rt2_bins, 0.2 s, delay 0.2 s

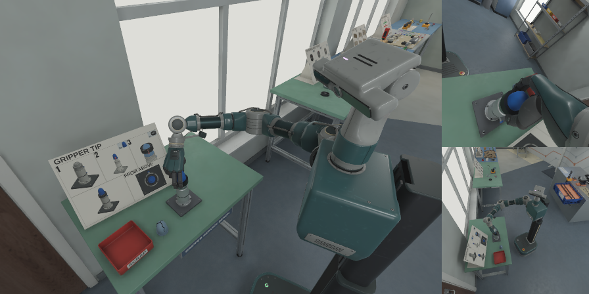R 567 -49 144, 0 0 -100, -37 93 0, 51, tips 14 14 124, 24 80 126, 6 79 125, -10 43 56, -22 42 51. Base. Camera 148 474 844, 33 -71 -63, -90 -43 1

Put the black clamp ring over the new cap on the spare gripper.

0 128 128 128 128 128 115 161 128 128 128 128 128 128 128 128 128 128 128 128 128 128 128 128 128 128
